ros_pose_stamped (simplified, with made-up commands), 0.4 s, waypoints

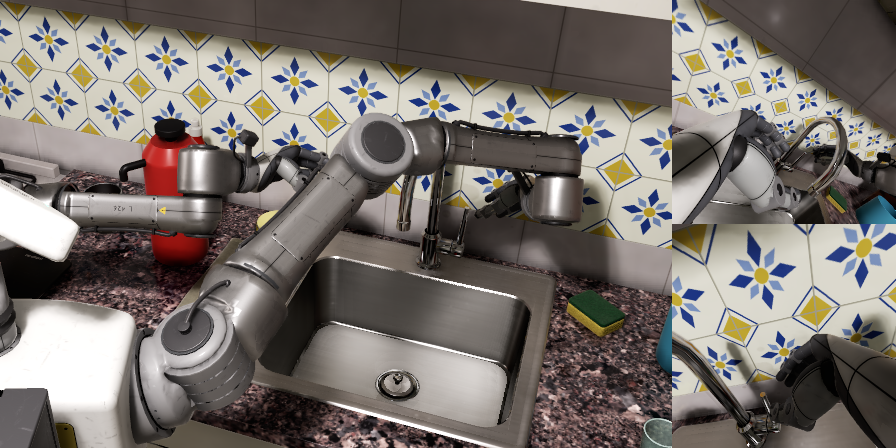R 625 -709 330, 46 58 -68, 78 -63 -1, 31, tips 15 27 134, 25 74 135, 7 75 135, -11 75 131. L 539 -415 428, -18 -90 -39, -98 19 3, 53, tips 13 -16 134, 25 -85 135, 6 -85 135, -11 -86 131. Camera -651 -340 1143, 83 -6 -55, -5 -100 3
right_pose: {position: {x: 0.6252, y: -0.7091, z: 0.3299}, orientation: {x: -0.828, y: -0.392, z: -0.360, w: 0.178}}
right_gripper: {position: 0.0315}
right_thumb: {thumb_x: 0.0147, thumb_y: 0.0269, thumb_z: 0.1340}
right_index: {index_x: 0.0249, index_y: 0.0743, index_z: 0.1352}
right_middle: {middle_x: 0.0071, middle_y: 0.0749, middle_z: 0.1352}
right_ring: {ring_x: -0.0112, ring_y: 0.0753, ring_z: 0.1314}
left_pose: {position: {x: 0.5388, y: -0.4152, z: 0.4280}, orientation: {x: 0.537, y: -0.637, z: 0.344, w: 0.433}}
left_gripper: {position: 0.0529}
left_thumb: {thumb_x: 0.0129, thumb_y: -0.0162, thumb_z: 0.1341}
left_index: {index_x: 0.0247, index_y: -0.0854, index_z: 0.1354}
left_middle: {middle_x: 0.0064, middle_y: -0.0853, middle_z: 0.1354}
left_ring: {ring_x: -0.0112, ring_y: -0.0863, ring_z: 0.1313}

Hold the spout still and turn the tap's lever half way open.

right_pose: {position: {x: 0.6299, y: -0.7065, z: 0.3258}, orientation: {x: -0.823, y: -0.400, z: -0.363, w: 0.175}}
right_gripper: {position: 0.0322}
right_thumb: {thumb_x: 0.0148, thumb_y: 0.0263, thumb_z: 0.1340}
right_index: {index_x: 0.0250, index_y: 0.0743, index_z: 0.1353}
right_middle: {middle_x: 0.0060, middle_y: 0.0749, middle_z: 0.1352}
right_ring: {ring_x: -0.0112, ring_y: 0.0752, ring_z: 0.1315}
left_pose: {position: {x: 0.5304, y: -0.4815, z: 0.4056}, orientation: {x: 0.457, y: -0.639, z: 0.358, w: 0.504}}
left_gripper: {position: 0.0532}
left_thumb: {thumb_x: 0.0130, thumb_y: -0.0156, thumb_z: 0.1341}
left_index: {index_x: 0.0250, index_y: -0.0859, index_z: 0.1354}
left_middle: {middle_x: 0.0064, middle_y: -0.0845, middle_z: 0.1353}
left_ring: {ring_x: -0.0112, ring_y: -0.0862, ring_z: 0.1313}
